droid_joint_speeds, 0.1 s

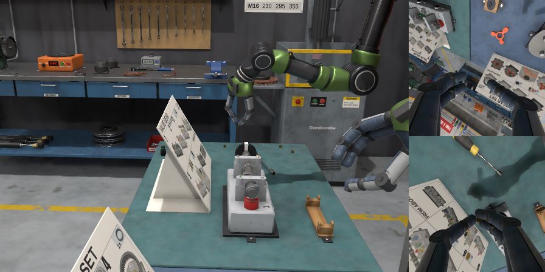R joints -11 4 105 -24 -77 -144, 539 -179 214, 0 -1 -100, -89 45 0, 0, tips 0 -9 145, 12 5 145, -12 11 147. L joints 62 12 116 15 -95 -125, 409 574 357, 62 -33 -72, -1 91 -42, 36, tips 0 27 145, 12 -26 146, -12 -26 146. Torso joints 768. Base. Camera 602 1116 585, 4 -95 -32, -100 -5 1

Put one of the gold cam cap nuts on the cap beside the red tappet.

[-0.42, 0.12, -0.07, 0.27, 0.11, -0.42, 1.00, 0.000, 0.000, 0.000, 0.000, 0.000, 0.000, 0.000, 0.000, 0.000, 0.00, 0.00, 0.00, 0.00, 0.00, 0.00, 0.72, 0.000, 0.000, 0.000, 0.000, 0.000, 0.000, 0.000, 0.000, 0.000, 0.000, 0.000, 0.000, 0.00]
